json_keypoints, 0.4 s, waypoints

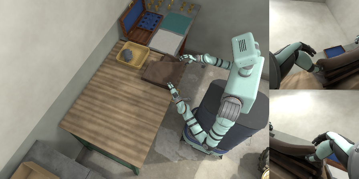R 457 -165 877, 64 64 -42, 54 0 84, 44, tips 13 11 105, 18 67 105, 3 68 105. L 460 81 877, 59 -70 -39, -55 0 -84, 45, tips 13 -10 104, 18 -68 105, 3 -68 105. Base. Camera 309 858 2148, 26 -43 -86, -89 -44 -5
{"right": {"points": [379.6, -242.6, 926.7, 439.2, -165.5, 849.7, 474.1, -165.4, 903.4], "thumb": [12.8, 10.9, 104.5], "index": [17.8, 67.3, 105.2], "middle": [3.5, 67.7, 104.9]}, "left": {"points": [388.8, 165.9, 923.7, 442.4, 81.5, 850.0, 477.8, 81.4, 904.2], "thumb": [12.5, -10.3, 104.5], "index": [17.7, -67.8, 105.4], "middle": [3.3, -67.5, 105.2]}, "base": [0.0, 0.0, 0.000]}

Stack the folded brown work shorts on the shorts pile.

{"right": {"points": [364.6, -252.2, 927.0, 424.1, -175.0, 849.8, 459.2, -174.9, 904.0], "thumb": [13.0, 10.8, 104.5], "index": [17.9, 67.4, 105.2], "middle": [3.4, 68.4, 104.8]}, "left": {"points": [375.3, 177.7, 924.3, 429.0, 93.2, 850.8, 464.1, 93.1, 904.7], "thumb": [12.4, -10.7, 104.5], "index": [17.2, -68.5, 105.4], "middle": [3.3, -67.4, 105.3]}, "base": [0.0, -0.3, 0.000]}
